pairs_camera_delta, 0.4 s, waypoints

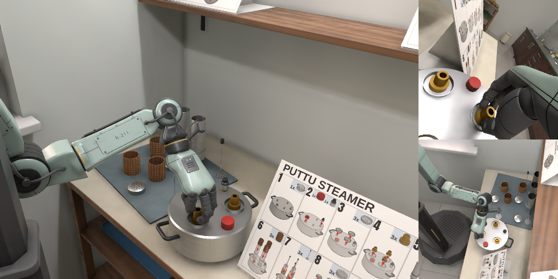R -27 184 936, -3 87 49, 56 42 -72, 18, tips 11 39 148, 31 72 150, 9 79 150, -13 51 68. Base. Camera 752, 3 -87 -49

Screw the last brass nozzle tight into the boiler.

position x=-2 y=-26 z=-14 rotation rx=+0.0 ry=+0.1 rz=+0.7 grip=+7 thumb thumb_x=-1 thumb_y=-5 thumb_z=+0 index index_x=-1 index_y=+5 index_z=-1 middle middle_x=+0 middle_y=+6 middle_z=+0 ring ring_x=+0 ring_y=+0 ring_z=+0 | base forward=+0 left=+0 turn_left=+0.0
